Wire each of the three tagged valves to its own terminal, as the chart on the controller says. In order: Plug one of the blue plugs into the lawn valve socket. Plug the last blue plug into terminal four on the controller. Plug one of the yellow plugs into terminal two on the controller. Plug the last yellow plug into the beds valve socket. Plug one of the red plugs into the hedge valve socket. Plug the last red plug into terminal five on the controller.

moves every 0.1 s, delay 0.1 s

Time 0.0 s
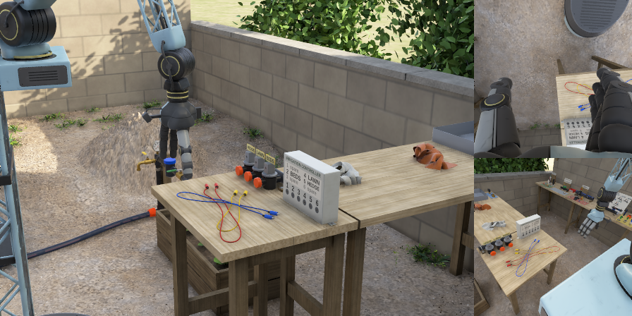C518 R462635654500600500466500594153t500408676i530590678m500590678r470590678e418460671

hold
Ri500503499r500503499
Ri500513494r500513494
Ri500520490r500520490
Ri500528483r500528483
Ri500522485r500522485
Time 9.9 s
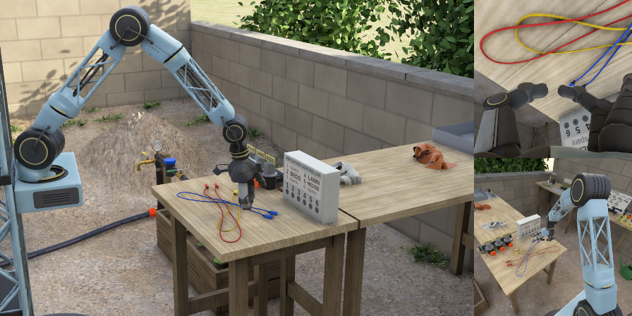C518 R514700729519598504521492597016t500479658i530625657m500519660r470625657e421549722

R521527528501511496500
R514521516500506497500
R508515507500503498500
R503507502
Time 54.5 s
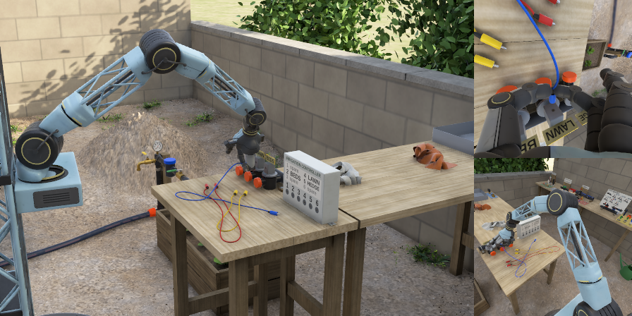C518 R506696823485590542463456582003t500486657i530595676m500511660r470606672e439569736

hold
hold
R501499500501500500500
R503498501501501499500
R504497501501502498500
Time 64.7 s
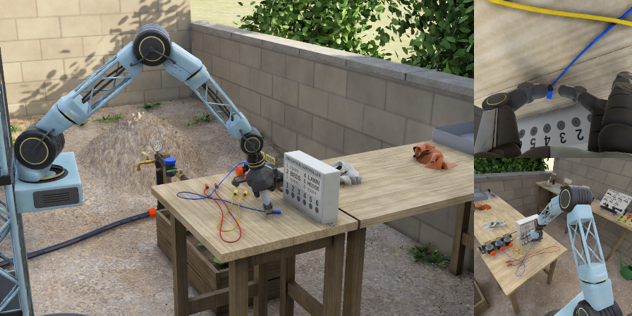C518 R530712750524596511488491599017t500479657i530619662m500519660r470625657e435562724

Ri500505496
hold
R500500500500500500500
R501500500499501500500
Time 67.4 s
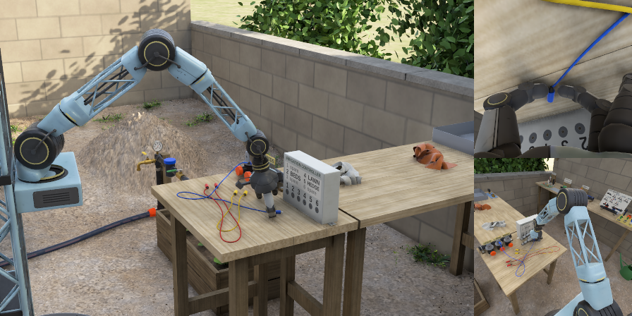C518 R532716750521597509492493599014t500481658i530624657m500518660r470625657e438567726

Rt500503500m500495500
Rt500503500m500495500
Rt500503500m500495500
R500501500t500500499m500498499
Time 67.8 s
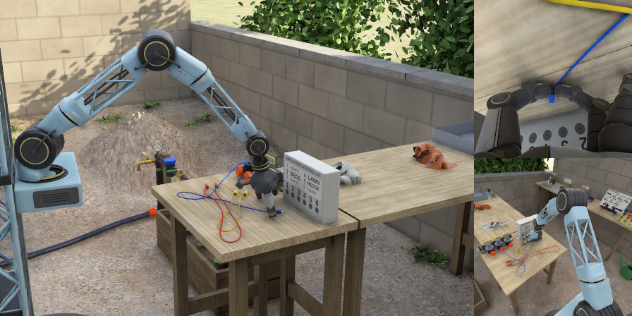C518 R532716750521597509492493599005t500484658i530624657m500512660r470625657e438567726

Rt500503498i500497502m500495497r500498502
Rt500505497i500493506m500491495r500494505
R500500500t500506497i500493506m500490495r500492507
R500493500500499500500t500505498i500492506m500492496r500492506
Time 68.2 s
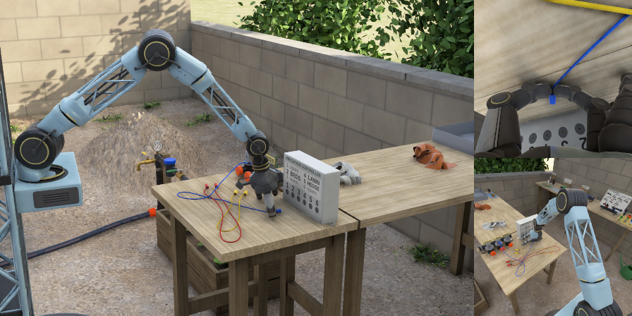C518 R532717750521597509492493599003t500485657i530621660m500511660r470623659e438567726

R502485498501497501500t500503499i500492506m500495498r500492506
R508475493505491502500i500492506m500496498r500492506e497495473
R515469488509485503500i500492505m500495497r500492505e500500460
R522473485512480504500t500504498i500492505m500493496r500493505e507513453
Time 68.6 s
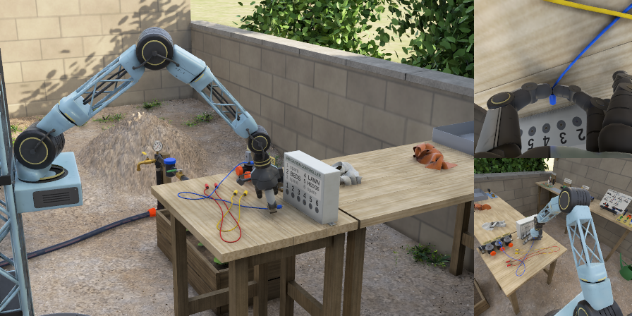C518 R533711749519597512486490599002t500485658i530612667m500510660r470613667e437565721

R525482485514476505500t500505498i500493504r500495503e517530450
R527494486514476506500i500493504m500492495r500494503
R527506488512480506500t500506497i500493503m500491495r500497502
R522514493509485504500i500494503m500490495r500496502e527550484
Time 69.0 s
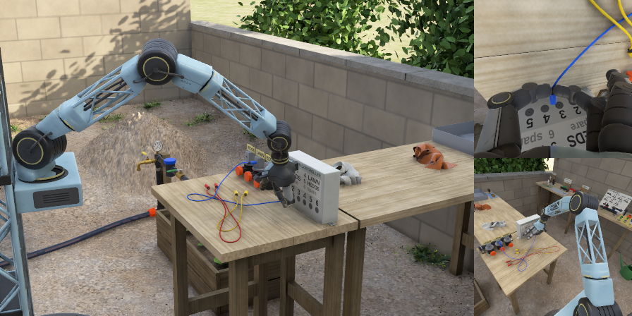C518 R543703744505594533457472586002t500486658i530603672m500510660r470605672e443575703

R514516498506491502500i500495502r500496502e518535496
R507511500i500496502r500497501e509518500
R503505501m500490494r500497501e503506500
Rt500504498i500498501m500492496r500497501e501501500
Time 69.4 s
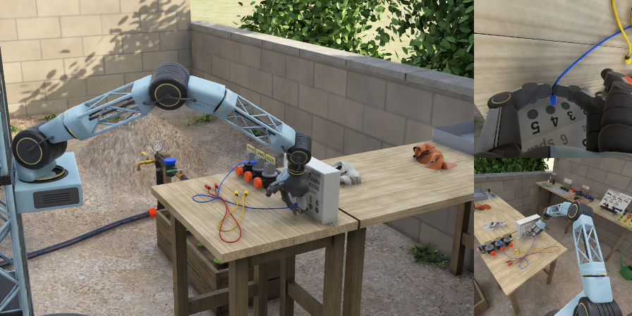C518 R549708742495591541447463576001t500486658i530597675m500510660r470600674e451591699

Rt500503499m500495498r500496502
Ri500503498r500499500
R500500500i500505498m500495497r500503499
R501500500i500506497r500504498
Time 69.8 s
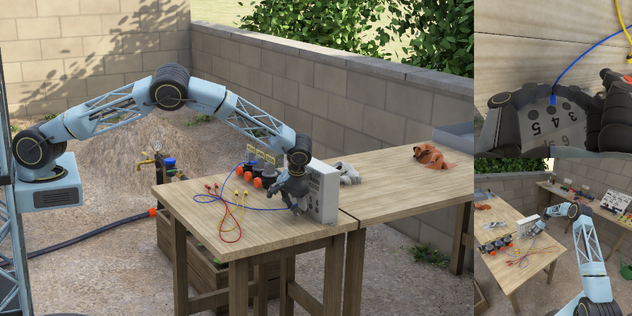C518 R549708742495591541447463576002t500486658i530595676m500510661r470596676e451591699

R503500501
R505500501i500503499r500503498
R505500501
R505499501
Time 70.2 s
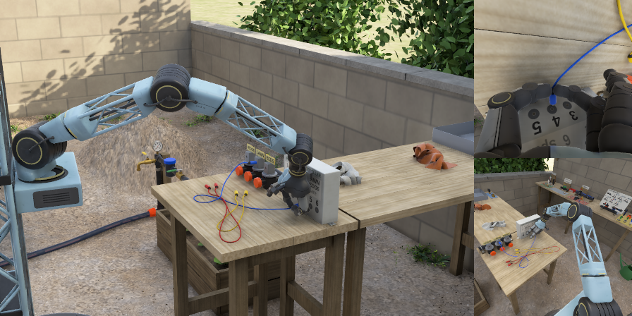C518 R550709743495591541447463576002t500486658i530601673m500510661r470601674e452592699

R505499502
R506500502i500501499
R505501503
R503499503
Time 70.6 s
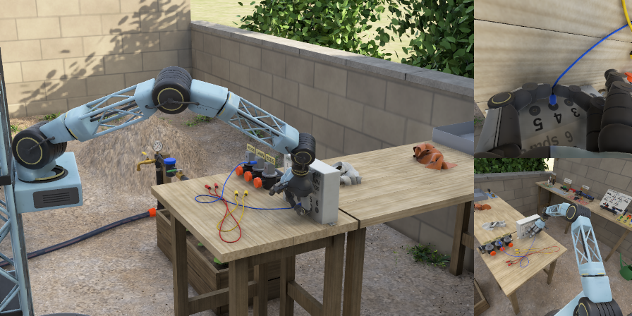C518 R552708743495591541447463576002t500486658i530603673m500510661r470602672e453594700

R501496504i500499500m500494496
R500495504t500504498i500497501m500493496r500498501
R500495505i500496502m500492496r500496502
R501495506t500505497i500496502m500492495
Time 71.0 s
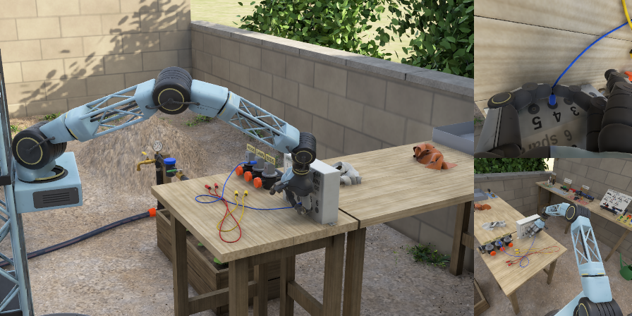C518 R553708744495591541447463576002t500486658i530602673m500510661r470602673e453594701

R503495506t500504498i500501500m500494497r500500501
R505497506i500505497r500505497
R507498506i500508496r500507496
R507498506i500507496r500507496
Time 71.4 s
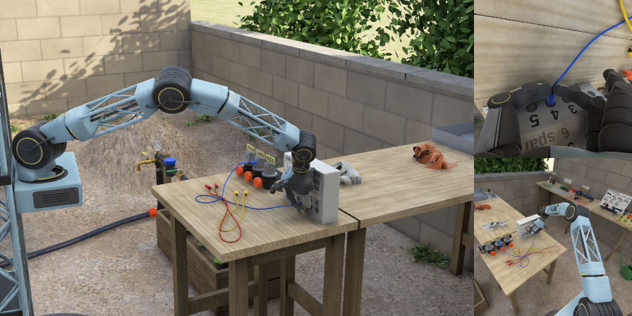C518 R553707745495591541447463576002t500485659i530600674m500510661r470600674e453594702

R507498505i500505497r500506497
R509498506t500505497i500502499m500493496r500502499
R510498507t500506497i500499501m500492496r500498501
R500500500500500500500t500506497i500496502m500490495
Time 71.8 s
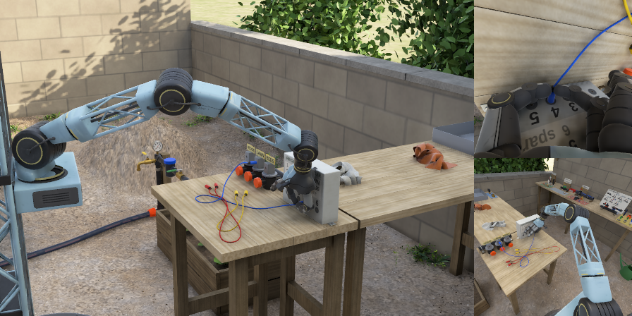C518 R555707746495591541447463576004t500485658i530608669m500512661r470609669e454596703

R499500501m500488494r500496502
Rt500507496i500495503m500488493r500494503
Ri500494503m500487493r500493504
Ri500493504r500493504
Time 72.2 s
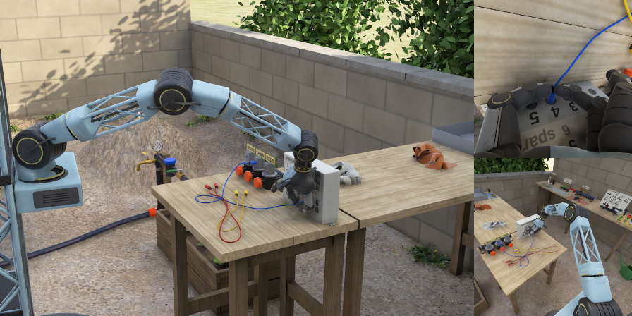C518 R554707746495591541447463576003t500485659i530604672m500512662r470604672e454595702

hold
R501499503i500495502r500496502
R499499503
R498499502500500499500
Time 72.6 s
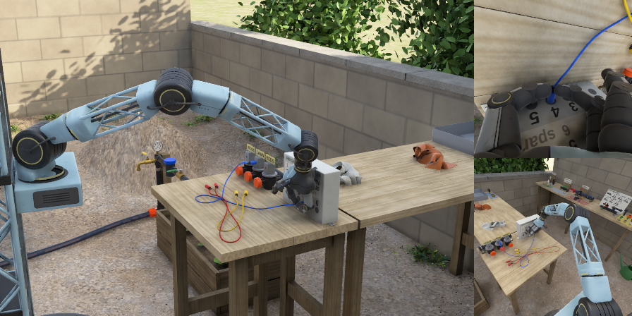C518 R554707746495591541447463576003t500485659i530597675m500512662r470597675e454595703

R498499501
R498499501
hold
hold
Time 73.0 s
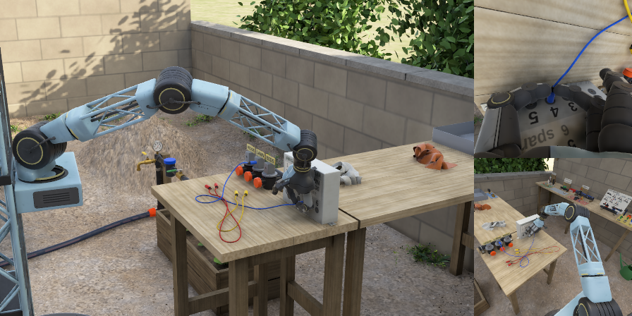C518 R554706746496591541447463577003t500485659i530595676m500511662r470596676e453594702

hold
Ri500501500m500489493
R499499501t500504497i500510495m500494495r500509495
Rt500498498i500517491m500503497r500520488
Rt500495499i500525484m500507498r500522486
Rt500495499m500508499r500516489
R500500501t500495500i500514489m500506501r500512490
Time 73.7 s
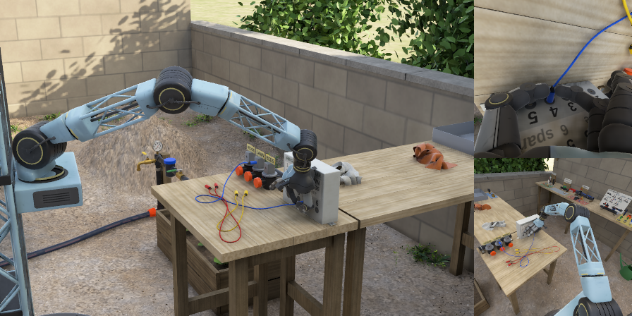C518 R554706746496591541447463576010t500482658i530615665m500515659r470615665e453594702

R500499501t500499500m500501501
R496494501500499500500t500499500m500501500r500505496
R491486503499496500500
R482477510498490498500m500501500
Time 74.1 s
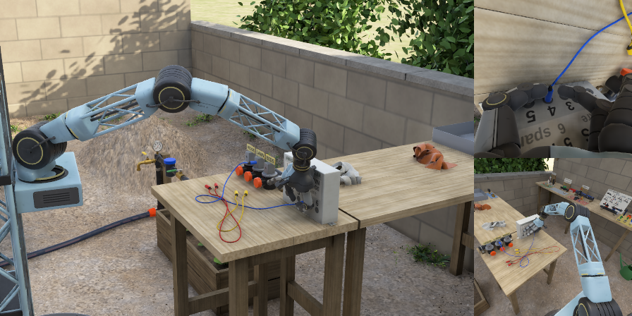C518 R553705747495591541446463576017t500478658i530624657m500519660r470625657e453593702

R474470521497483497500
R466470528495478496500
R464474533495475495500
R462479537496473494500
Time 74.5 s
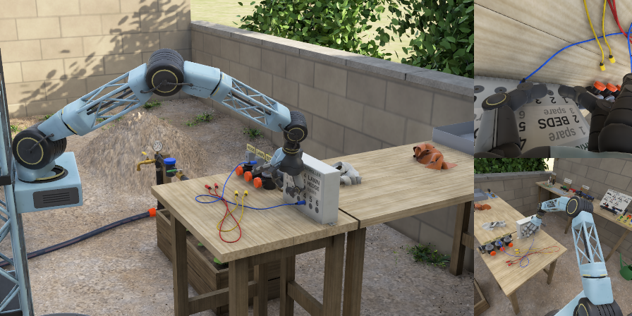C518 R543695754491593536430469564018t500478658i530625657m500519660r470625657e447581706

R461483538497473494500
R461489540497473494500
R462495541497473494500
R463505540499473493500
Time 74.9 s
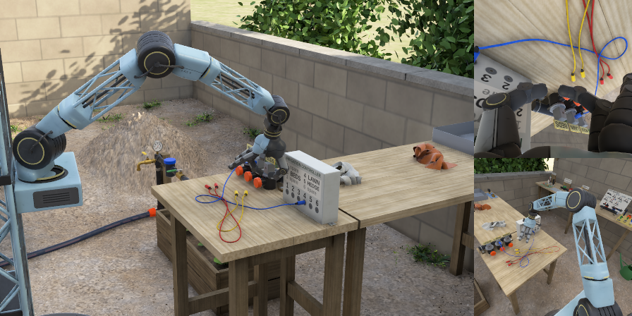C518 R527688769489596527408480533018t500478658i530625657m500519660r470625657e439568712

R464515538500474493500e494491515
R469529533500476494500
R475539528500480495500
R484543518501487497500
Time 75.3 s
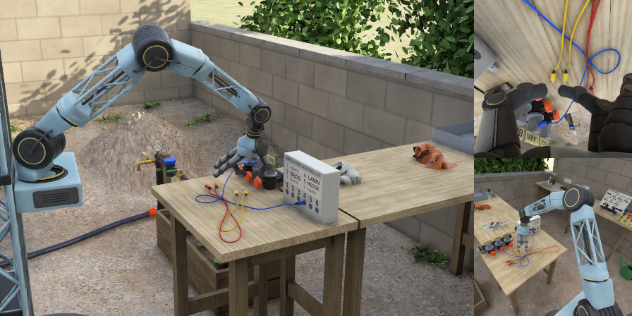C518 R511696787490597521401491492018t500478658i530625657m500519660r470625657e436564718

R492539509501493499500e516522494
R496528504e514520491
R499518501
R500507500
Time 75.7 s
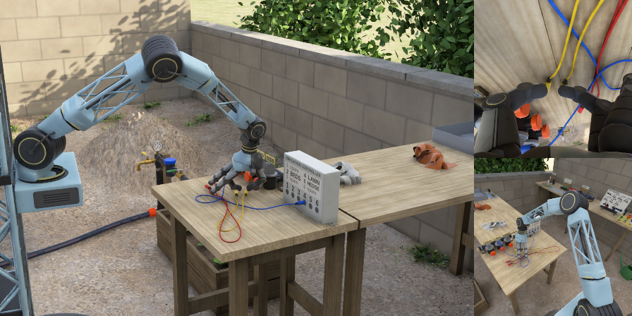C518 R507711790489597520402493483018t500478658i530625657m500519660r470625657e442573718

hold
hold
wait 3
R501500499
R503500499500500499500
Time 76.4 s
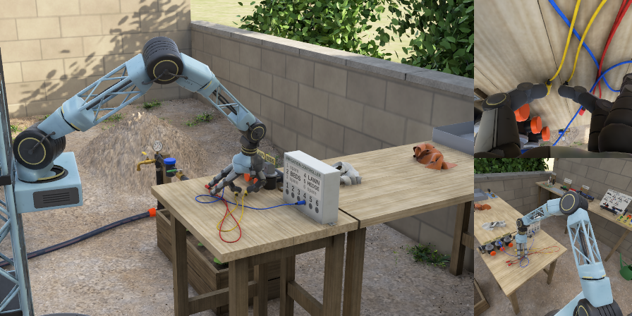C518 R507712790489597521402493483018t500478658i530625657m500519660r470625657e443574718

R505500499
R504502499
R502504499
R500506500
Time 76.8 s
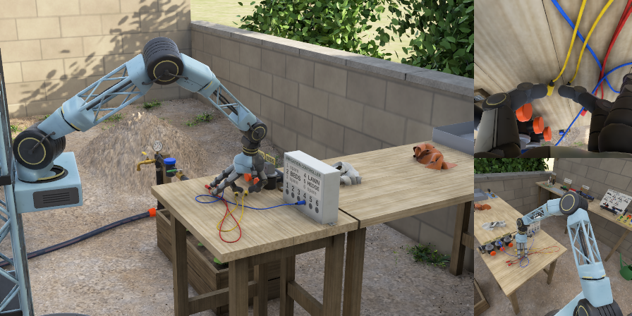C518 R509712790490597521402494483018t500478658i530625657m500519660r470625657e444574718

R499506500
R499506500
R500506499
R500506500
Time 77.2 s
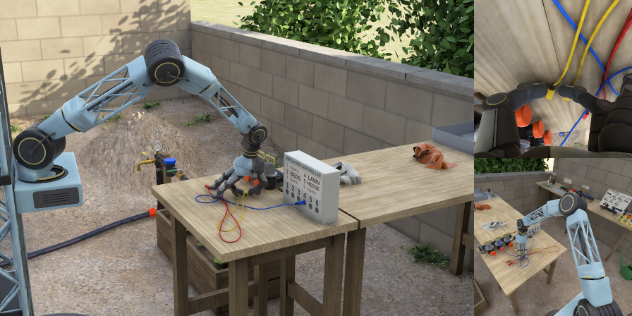C518 R509715790490597521402494483018t500478658i530625657m500519660r470625657e444576718

R500506500
R500505500
R500499500
Rt500500501m500499500
